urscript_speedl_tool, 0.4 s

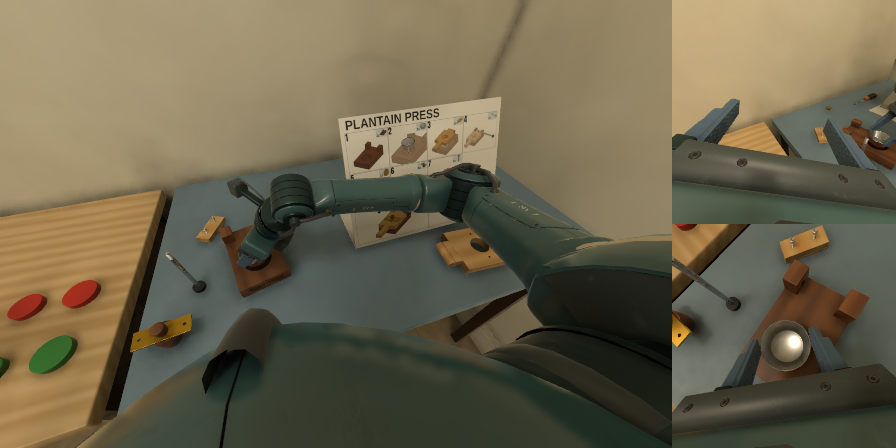R -181 396 284, -55 82 16, 27 0 96, 63. L -515 189 157, 17 7 98, 94 29 -19, 110. Base. Head -18 48. Camera 465, 0 74 67, 100 0 0

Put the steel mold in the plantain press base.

speedl(in_tool([-0.027, -0.001, 0.040, -0.02, 0.01, -0.01]), a=5) # right
rq_move(123) # right
speedl(in_tool([0.000, 0.000, 0.000, 0.00, 0.00, 0.00]), a=5) # left
rq_move(0) # left
set_base([0.000, 0.000, 0.000])
set_head([0.00, 0.00])
